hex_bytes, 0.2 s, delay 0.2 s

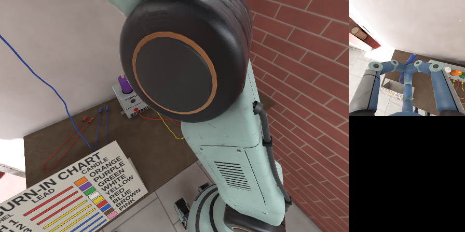R -355 8 343, -61 69 38, 79 46 41, 0, tips 0 -9 133, 5 3 131, -6 7 134. Base. Head -28 54. Camera 710, 0 81 59, 100 0 0

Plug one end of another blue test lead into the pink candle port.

800800800800800800FD8800800800800800800800800800800800800800800
